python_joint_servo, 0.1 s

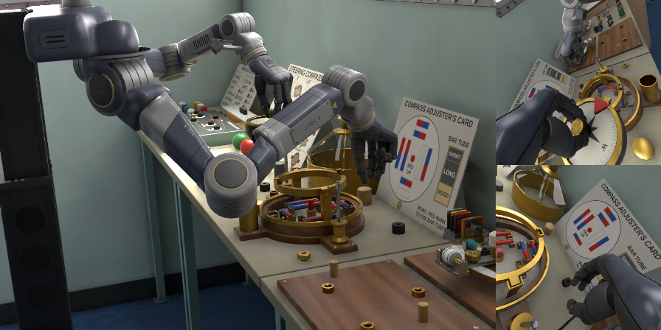R joints 49 59 -55 83 63 -80 -19, 574 -249 150, 0 -1 -100, 81 58 0, 21, tips 15 29 124, 23 65 126, 6 65 125, -10 40 66, -22 39 60. L joints 42 83 -71 103 88 -70 -2, 467 55 241, 2 -4 -100, -48 87 -4, 14, tips 15 -32 124, 24 -60 126, 6 -60 126, -10 -43 56, -22 -42 51. Torso joints 614. Base. Camera -53 -1599 588, 25 93 -26, 96 -28 -6
right.servo_j([0.854, 1.030, -0.959, 1.450, 1.097, -1.400, -0.329])
right.gripper.move(0.021)
right.move_thumb(0.015, 0.029, 0.124)
right.move_index(0.023, 0.065, 0.126)
right.move_middle(0.006, 0.065, 0.125)
right.move_ring(-0.010, 0.040, 0.066)
right.move_little(-0.022, 0.039, 0.060)
left.servo_j([0.728, 1.446, -1.238, 1.790, 1.538, -1.230, -0.034])
left.gripper.move(0.014)
left.move_thumb(0.015, -0.032, 0.124)
left.move_index(0.024, -0.060, 0.126)
left.move_middle(0.006, -0.060, 0.126)
left.move_ring(-0.010, -0.043, 0.056)
left.move_little(-0.022, -0.042, 0.051)
torso.move(0.614)
base.move(0.000, 0.000, 0.000)

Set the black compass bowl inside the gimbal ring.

right.servo_j([0.856, 1.028, -0.960, 1.452, 1.097, -1.400, -0.330])
right.move_little(-0.021, 0.039, 0.060)
left.servo_j([0.607, 1.450, -1.214, 1.654, 1.649, -1.257, -0.265])
left.gripper.move(0.000)
left.move_thumb(0.018, -0.053, 0.116)
left.move_index(0.021, -0.049, 0.121)
left.move_middle(0.005, -0.050, 0.121)
left.move_ring(-0.011, -0.043, 0.056)
left.move_little(-0.021, -0.041, 0.052)
